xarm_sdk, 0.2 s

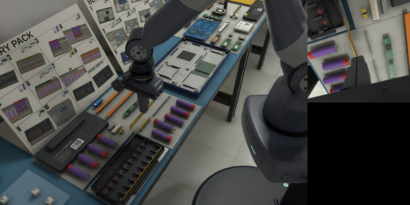R 477 -64 65, 0 -1 -100, 83 -55 0, 0. Camera 464 591 687, -2 -74 -68, -100 4 -1
arm.set_servo_cartesian([477.0, -64.0, 64.7, 180.0, 0.4, 56.5])
arm.set_gripper_position(0)

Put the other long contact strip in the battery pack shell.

arm.set_servo_cartesian([499.5, -13.5, 64.1, 180.1, 0.1, 56.5])
